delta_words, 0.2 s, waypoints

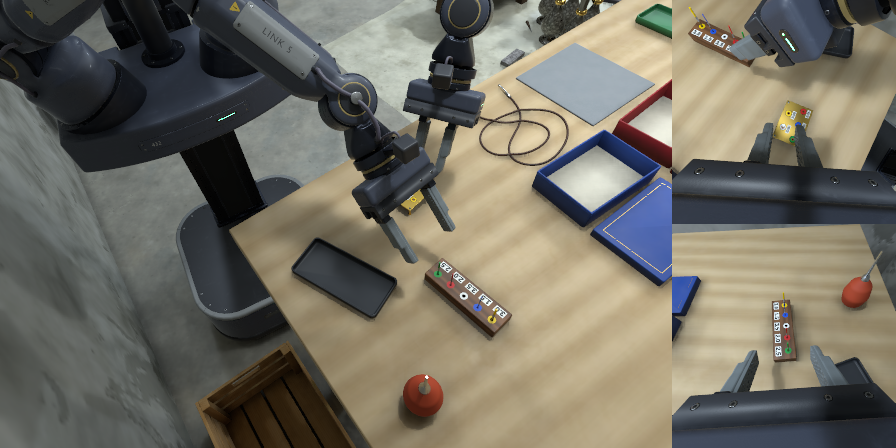R 73 546 344, 46 71 -54, -76 0 -65, 67. L 92 549 495, -24 85 -46, -89 0 46, 28. Camera 625, -9 82 57, 99 11 0

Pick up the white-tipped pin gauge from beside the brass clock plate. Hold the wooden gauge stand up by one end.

R up 1 L right 0 tipaway 0
